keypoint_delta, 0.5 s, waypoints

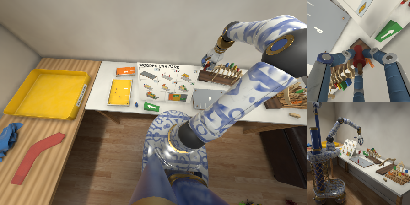R 363 540 504, 5 99 13, -3 -13 99, 17, tips 0 -16 145, 14 8 146, -15 8 145. Base. Camera 783, 0 92 40, 100 0 0

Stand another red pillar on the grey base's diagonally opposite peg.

R552568498507500494463502490t500527483i467481473m533481474
